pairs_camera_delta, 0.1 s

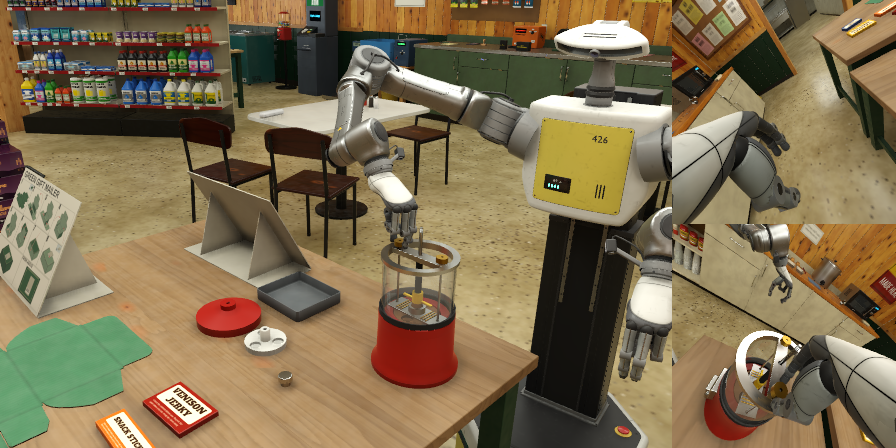R 140 33 1268, 0 93 37, 50 32 -80, 11, tips 16 32 134, 17 72 135, 6 47 80, -11 43 71. L 512 236 994, 1 93 37, 49 -32 81, 56, tips 13 -15 134, 26 -87 135, 7 -87 135, -11 -43 72. Base. Camera 794, 0 -93 -37

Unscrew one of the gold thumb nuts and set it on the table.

R: position x=+0 y=+0 z=+0 grip=-11 thumb thumb_x=+0 thumb_y=+8 thumb_z=-2 index index_x=+1 index_y=-11 index_z=-2 middle middle_x=+0 middle_y=+0 middle_z=-4 ring ring_x=+0 ring_y=+0 ring_z=-3 | L: position x=+0 y=+0 z=+0 rotation rx=+0.0 ry=+0.0 rz=+0.0 grip=+1 thumb thumb_x=+0 thumb_y=+0 thumb_z=+0 index index_x=+0 index_y=+0 index_z=+0 middle middle_x=+0 middle_y=+0 middle_z=+0 ring ring_x=+0 ring_y=-1 ring_z=+0
